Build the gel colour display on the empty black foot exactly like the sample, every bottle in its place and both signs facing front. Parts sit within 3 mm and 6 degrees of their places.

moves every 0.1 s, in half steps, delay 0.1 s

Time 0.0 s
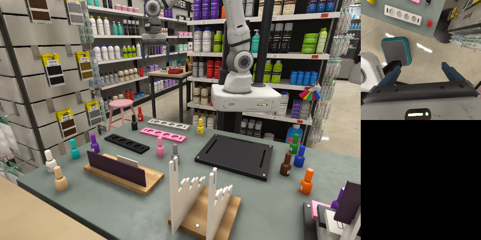C523 R469526505500600500400500510110e554430516

hold
B504500496
B514500486
B526499471
B536499456
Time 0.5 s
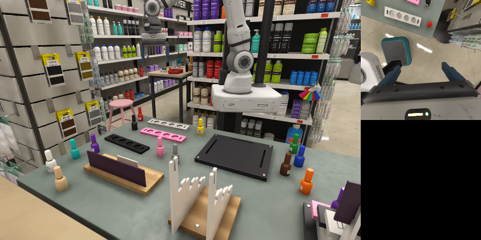C523 R467526502500600500401500512110e552430511

R498500499 B543499445
B546498437
B543498437
R500502500 B534499442
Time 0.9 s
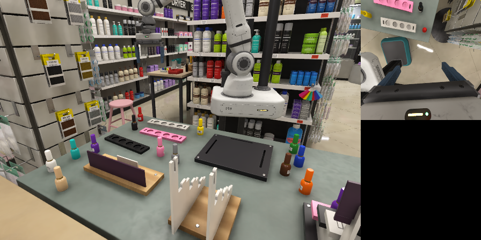C523 R461526496500600500403500522110e547430497

B522498456
hold
R500500500
hold
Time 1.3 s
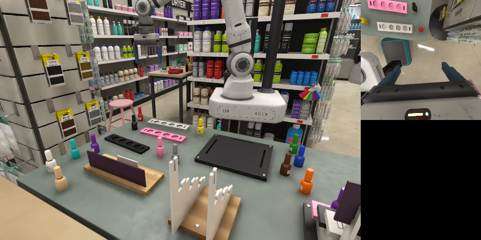C523 R460526499500600500404500529110e546430493

hold
hold
R499500498
hold
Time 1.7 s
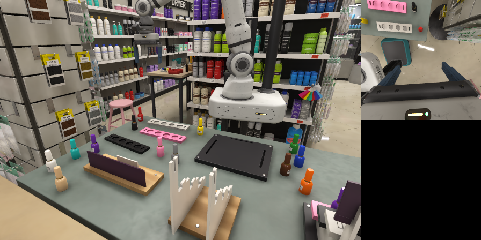C523 R460526499500600500404500529110e546430493

hold
R497504472500500500460 B500500500
R495506443500500500460
R492512407500502500460
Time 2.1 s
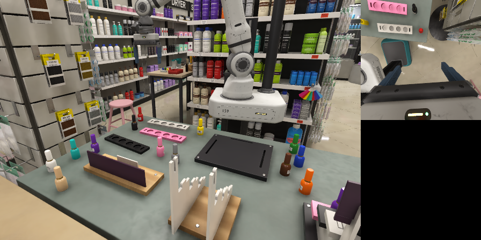C523 R460527493500600500404500529098e545430491

R490514383500502500460
R493516367500504500460
R498518363500504500460
R504518362498506499460
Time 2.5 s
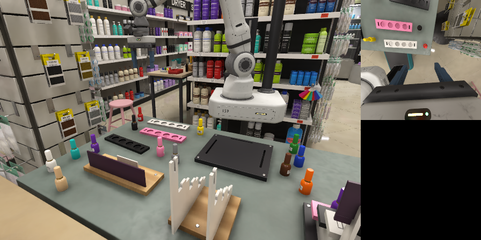C523 R458530467500600501405499532062e541431485

R508516363498506499466
R513516362498506499500
R519518362498506499500
R527518364
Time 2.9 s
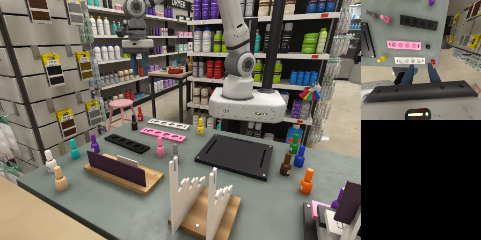C523 R461534439500600501407500536028e536434475

R530516365500504500500
R536516367500506500500
R542516368498506499500
R547516372498506499500
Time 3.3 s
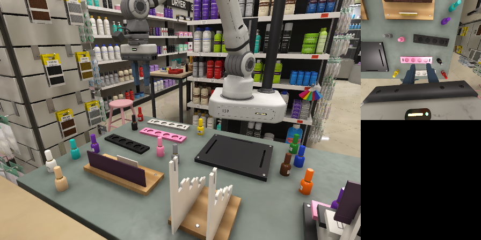C523 R468537411500600501408500539028e534438463

R551516373498506499500
R557518375498506499500
R561518376498506499500
R564516379498506499500
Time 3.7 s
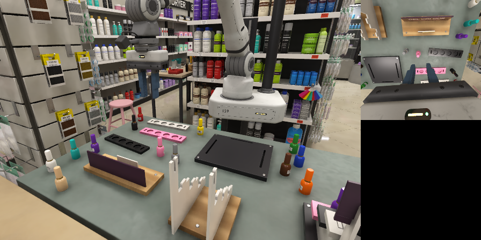C523 R480541385500600501410500543028e535443449

R568516380498506499500
R571518383
R575520386500504500500
R573524385500504500500
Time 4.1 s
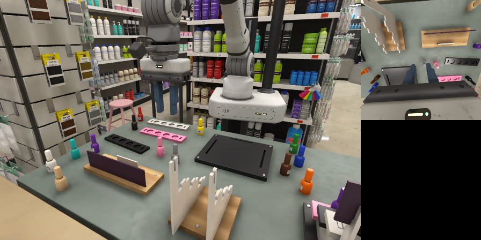C523 R494544360500600501411500546028e537451435

R569532390498504499500
R553546411
R537556440
R519548470
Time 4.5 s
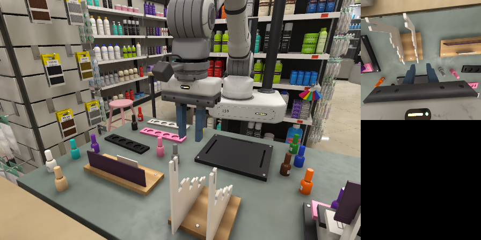C523 R506553341500600501412500548028e540461421

R505532491
R500514500
hold
hold
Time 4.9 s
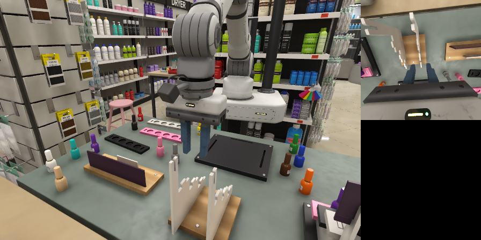C523 R507558340500600500412500548028e540463420

hold
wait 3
R502520501
R502540501
R504558499
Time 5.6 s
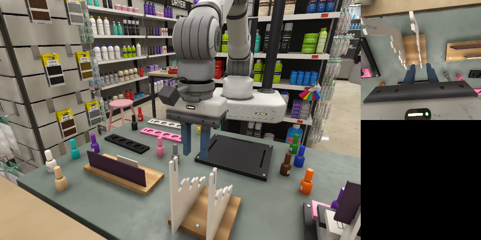C523 R507562340500600500412500548028e540465419

R504564499
R504568501
R502568501500500500487
R500564500
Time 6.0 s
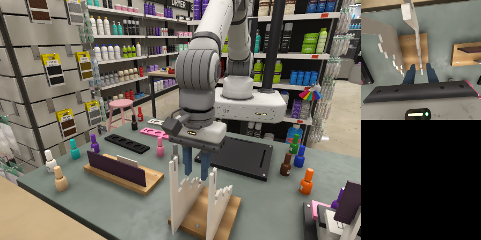C523 R507576340500600500412500548028e538470415

R500558500
R500544500
R500530500
R499514502
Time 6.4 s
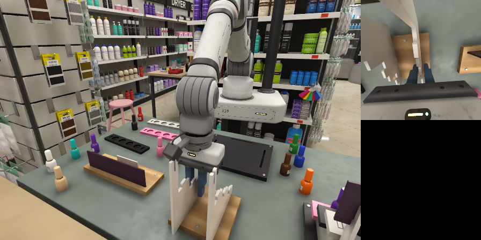C523 R507585340500600500412500548015e537475412

hold
R500498500
R500498500500500500484
hold
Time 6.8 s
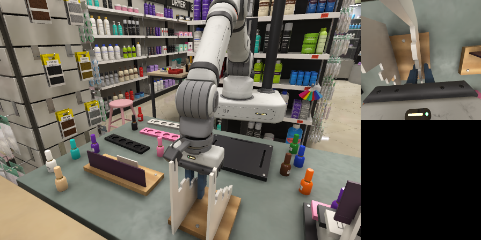C523 R507586340500600500412500548015e537475412

hold
hold
hold
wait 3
R501478502
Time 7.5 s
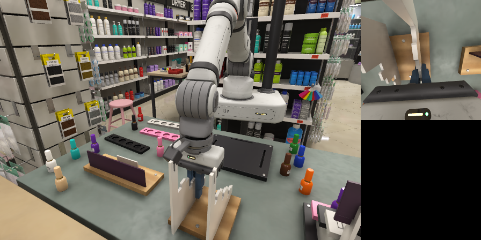C523 R507586340500600500412500548005e537475412

R505456512
R515450543
R523460575
R529474593
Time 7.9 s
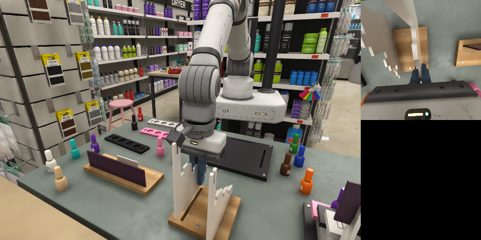C523 R510578348500600500412500548005e539465418

R531484600
R532492602
R532494602
R532496602
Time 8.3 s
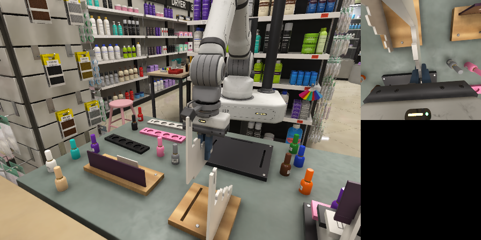C523 R517575369500600500412500548005e543452430

R533498600
R533500600
R533502600
R531504598
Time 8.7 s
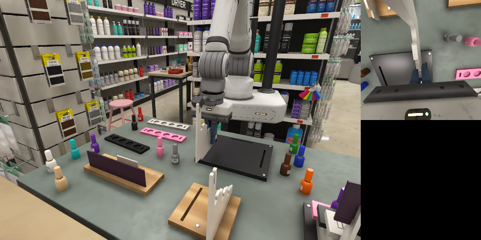C523 R524576390500600500412500548005e547443442

R529506591
R522512570
R515516545
R507518521
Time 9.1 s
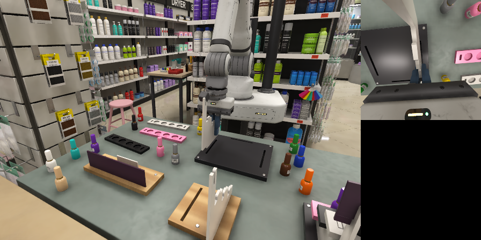C523 R528578405500600500412500548005e549439448

R502514507
R500508500
hold
hold
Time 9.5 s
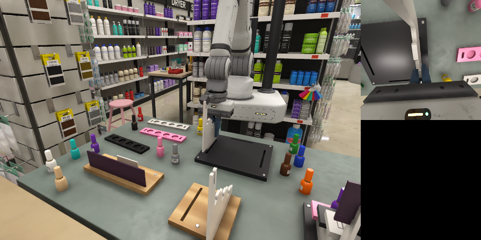C523 R529580406501600500412500548005e548440446

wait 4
R500502500
R499506498
R497510497
R497510497
R498510499
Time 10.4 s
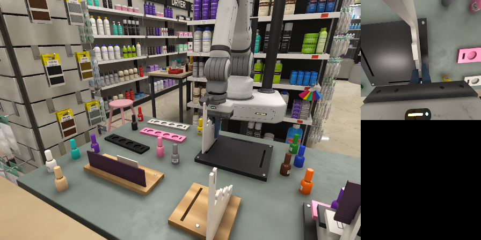C523 R528582405501600500412500548005e547441445

R500508500
R500508500
R500508500
R500508500
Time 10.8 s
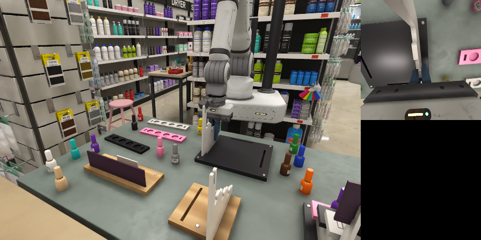C523 R528584405500600500412500548005e547442443

R500508500
R500508500
R500506500
R500504500
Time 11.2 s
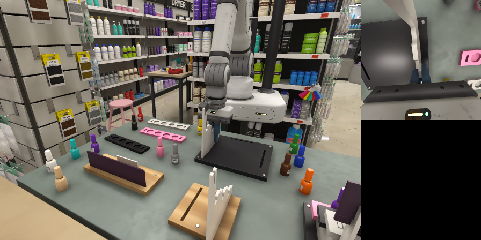C523 R528586405501600500412500548005e546443442

R500502500
hold
hold
R500500500
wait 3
R500500500500500500517
hold
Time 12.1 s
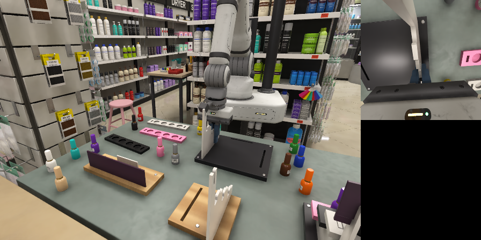C523 R528586405500600500412500548005e546443442

hold
hold
hold
hold
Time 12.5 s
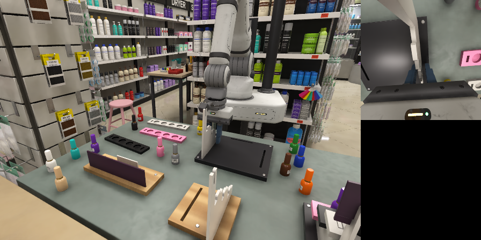C523 R528586405500600500412500548022e546443442

R500492500
R500472500
R500446500
R501420498
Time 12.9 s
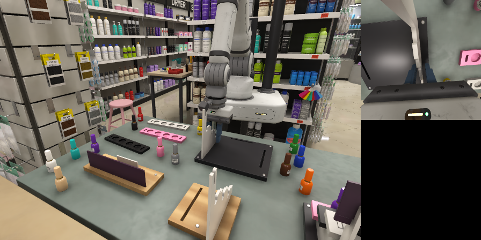C523 R528582405500600500412500548022e548440446

R502404492500498500506
R506400479
R509408459
R514430433
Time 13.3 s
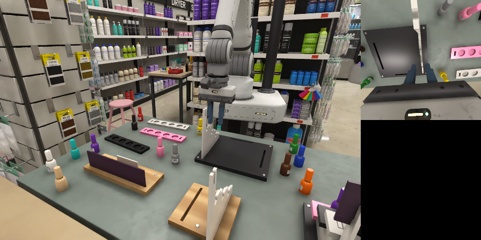C523 R529563402500600500412500547028e555433458

R520456412
R521482400
R518500395500502500500
R512508394
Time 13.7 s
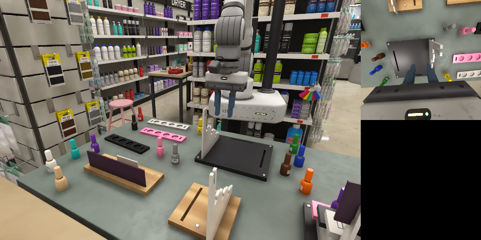C523 R533554384500600500412500547028e556437449

R507508392
R494508393
R483508394
R475508396
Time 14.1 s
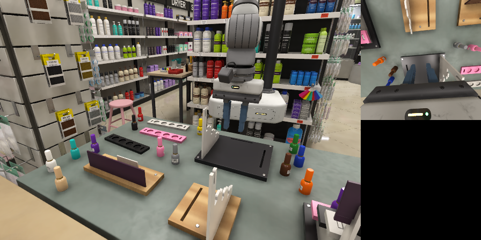C523 R533556361500600501412500548028e554447433

R468508398
R463514401
R465522408
R472536428
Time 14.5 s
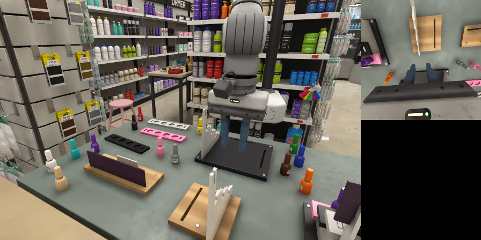C523 R526559340500600501412500548028e549461419

R482542454
R489534478
R497522495
hold
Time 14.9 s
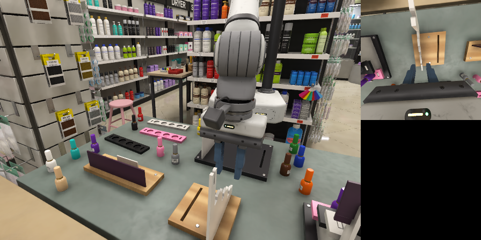C523 R523566331500600501412500548028e547469413

hold
R500500500
hold
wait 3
R500516500
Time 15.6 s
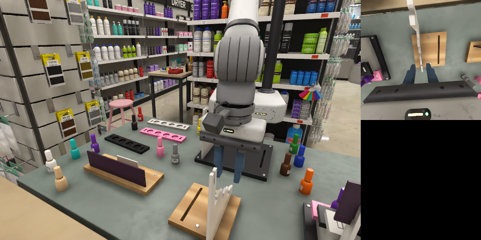C523 R523567332500600500412500548028e547469413

R500536500
R499552502
R499558502500500500488
R501556502
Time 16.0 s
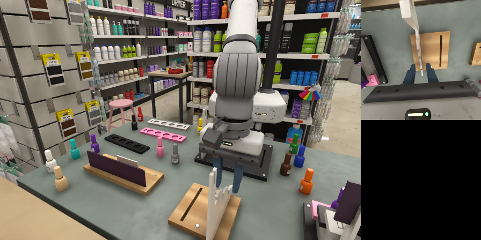C523 R523576332500600500412500548028e546473410

R500552500
R500538500
R500526500
R500512500
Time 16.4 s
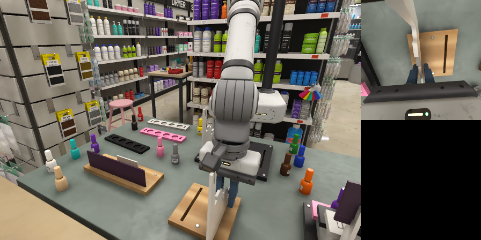C523 R523585332500600500412500548016e545477408

hold
hold
R500500500500500500484
hold
hold
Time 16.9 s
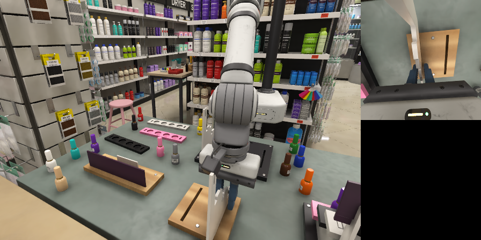C523 R523586332500600500412500548013e545477407

hold
hold
hold
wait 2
R503476503
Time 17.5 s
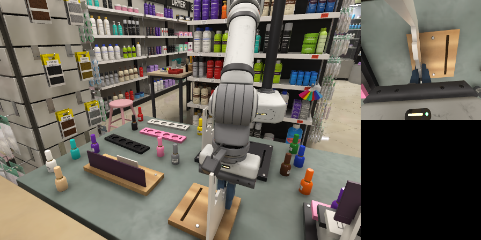C523 R523586332500600500412500548005e545477407

R508456510
R527450536
R549462563
R562476577
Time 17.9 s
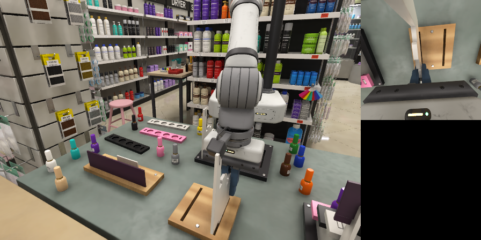C523 R528578338500600500412500548005e549467413

R565486582
R565494582
R565498582
R567500582
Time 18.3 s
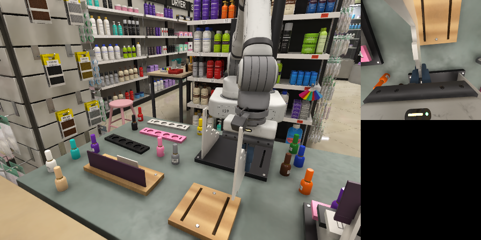C523 R542576355500600500412500548005e556455423

R566502584
R564502584
R565504582
R563506579
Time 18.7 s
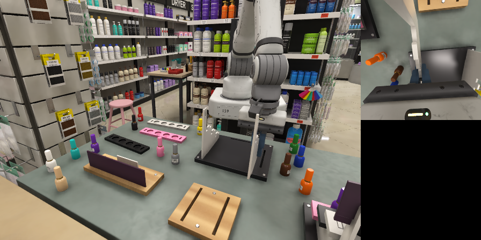C523 R556577373500600500412500548005e563446432

R559510574
R543514555
R527516536
R512518516
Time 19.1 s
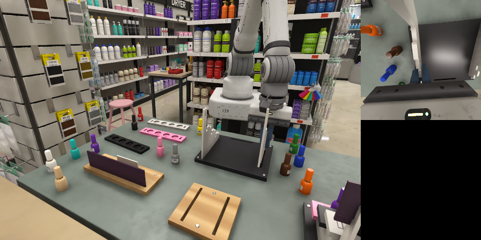C523 R565580384500600500412500548005e567443436

R505516505
hold
hold
hold
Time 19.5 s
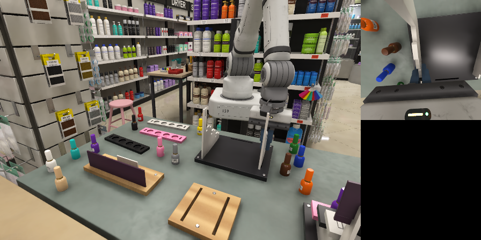C523 R566582385500600500412500548005e568444435

hold
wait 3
R500502500
R500504500498498499500
R502506499
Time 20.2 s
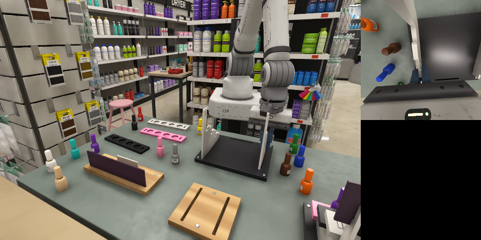C523 R566582385501600500412500547005e568444434

R502506501
R500506500
R500508500
R500508500
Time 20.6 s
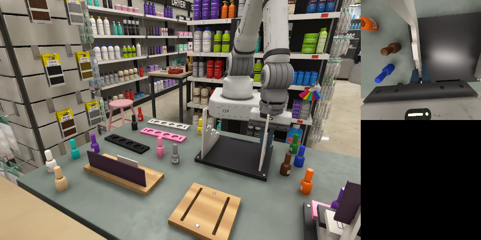C523 R566584385501600499412501547005e568445433

R500510500
R500508500
R500506500
R500504500
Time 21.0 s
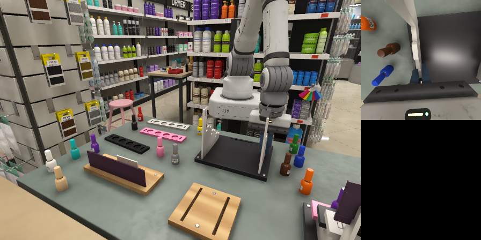C523 R566586385501600500412501547005e568446432

hold
hold
R500502500499500502517
hold
hold
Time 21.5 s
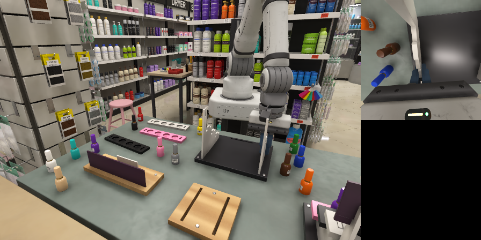C523 R566586385500600500412500547012e568446431

hold
hold
hold
R500486500
